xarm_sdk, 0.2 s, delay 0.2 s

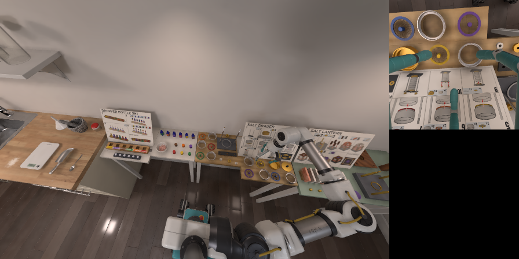R 497 -406 1019, -1 1 -100, 53 85 0, 86, tips 0 -49 199, 43 25 199, -43 25 199. Base. Camera 75 1 1875, 56 10 -82, 16 -99 -1
arm.set_servo_cartesian([497.0, -406.1, 1019.1, 179.8, -0.5, 148.2])
arm.set_gripper_position(418)
arm.move_thumb(0.0, -49.4, 199.5)
arm.move_index(42.7, 24.7, 199.5)
arm.move_middle(-42.9, 24.7, 199.5)
base.move(0.0, 0.0, 0.0)

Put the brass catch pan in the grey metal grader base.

arm.set_servo_cartesian([511.9, -501.3, 969.6, 179.7, -0.4, 135.7])
arm.set_gripper_position(429)
arm.move_thumb(0.0, -50.4, 199.5)
arm.move_index(43.7, 24.7, 199.5)
arm.move_middle(-43.9, 25.7, 199.5)
